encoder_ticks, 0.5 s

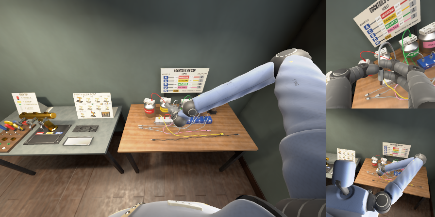R joints 97 37 -130 128 -23 -79 -92, 770 -133 370, 90 2 -43, -23 -82 -52, 4, tips 0 -15 157, 15 5 161, -15 17 160. Torso joints 932. Base. Camera 139 -14 972, 72 -5 -70, -8 -100 0
3151,2468,573,3504,1782,1153,1006,4,0,-15,157,15,5,161,-15,17,160,932,0,0,2048

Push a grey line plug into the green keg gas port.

3015,2453,682,3371,1750,977,842,0,0,-1,148,15,-8,152,-15,2,153,932,0,0,2048
